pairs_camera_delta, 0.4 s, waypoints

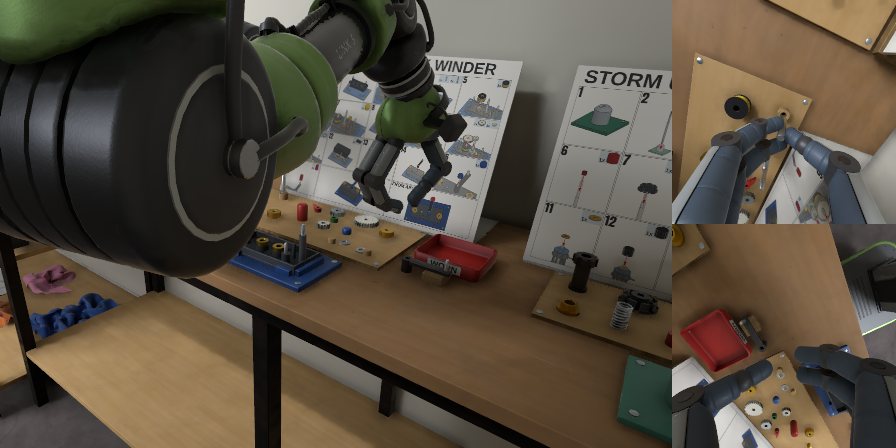R 83 -20 578, -5 93 37, -84 16 -52, 21, tips 0 -20 129, 12 18 130, -12 19 130. L -150 -124 923, -5 93 37, 33 -34 88, 0, tips 0 8 145, 12 -9 147, -12 -3 145. Base. Camera 302, 5 -93 -37

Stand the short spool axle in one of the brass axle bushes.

R: position x=+0 y=+0 z=+0 grip=-1 thumb thumb_x=+0 thumb_y=+0 thumb_z=+0 index index_x=+0 index_y=+0 index_z=+0 middle middle_x=+0 middle_y=+0 middle_z=+0 | L: position x=+30 y=+39 z=-136 rotation rx=+0.0 ry=+0.0 rz=+0.1 thumb thumb_x=+0 thumb_y=-5 thumb_z=-2 index index_x=+0 index_y=+7 index_z=-3 middle middle_x=+0 middle_y=+1 middle_z=+0 | base forward=+0 left=+0 turn_left=+0.0
